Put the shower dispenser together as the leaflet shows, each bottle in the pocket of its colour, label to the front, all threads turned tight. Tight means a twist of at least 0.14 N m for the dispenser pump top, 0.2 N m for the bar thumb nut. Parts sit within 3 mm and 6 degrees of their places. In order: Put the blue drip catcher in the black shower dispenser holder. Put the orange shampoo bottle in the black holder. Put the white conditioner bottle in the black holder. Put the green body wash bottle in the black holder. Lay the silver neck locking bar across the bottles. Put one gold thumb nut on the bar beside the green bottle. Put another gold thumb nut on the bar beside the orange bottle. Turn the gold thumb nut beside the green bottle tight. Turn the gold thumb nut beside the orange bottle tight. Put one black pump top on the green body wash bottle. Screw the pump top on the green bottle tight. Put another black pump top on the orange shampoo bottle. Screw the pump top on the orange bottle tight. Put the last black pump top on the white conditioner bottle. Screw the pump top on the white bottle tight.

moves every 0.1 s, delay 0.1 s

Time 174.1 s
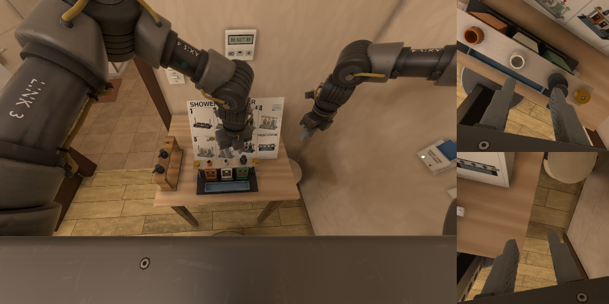C556 R575625352500600500588500548034e616532314 L499625333500600500591500542040e450520327 E500556

L459502494500458500500
L460503494500458500500
L459503494500458501500
L459503495500458501500e462503500
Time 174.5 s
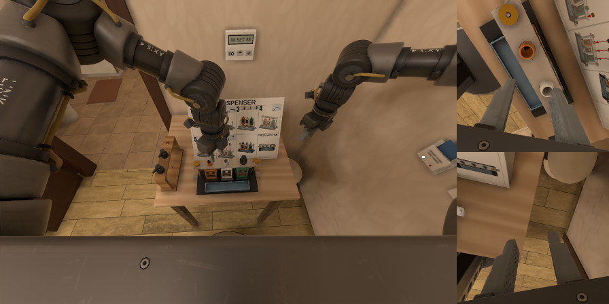C556 R575625352500600500588500548034e616532314 L483626331501600500554499584040e433522330 E500556

L459503495500457500500e461503498
L459503495500457500500e461503496
L459503494499457500500e460503494
L460503494499458500500
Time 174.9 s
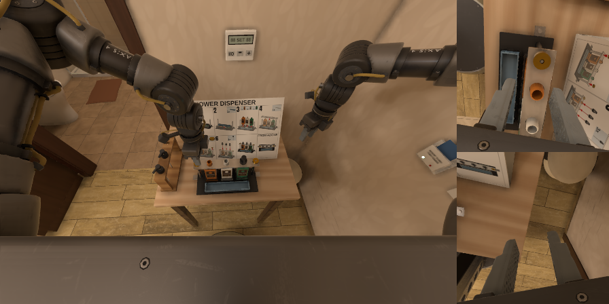C556 R575625352500600500588500548034e616532314 L467627329500600501499499600040e418524329 E500556

L460503495500458500500
L459503495500458501500
L458503495500458501500
L459503494500458500500
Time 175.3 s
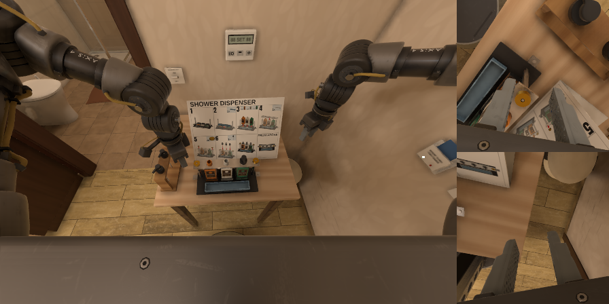C556 R575625352500600500588500548034e616532314 L452628327500600500445500584040e402526326 E500556

L459503494500458500500e461503483
L459503494500458500500e462502481
L461502496500460500500e465502480
L469502496500467500500e469504482
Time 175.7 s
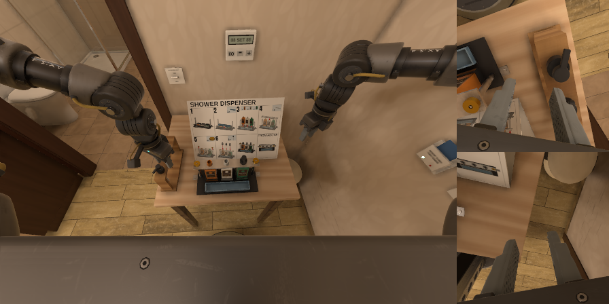C556 R575625352500600500588500548034e616532314 L434630325500600500406500535040e383528317 E500556

L478501497500476500500e477507486
L489501498500488501500e488507494
Le497504499
hold
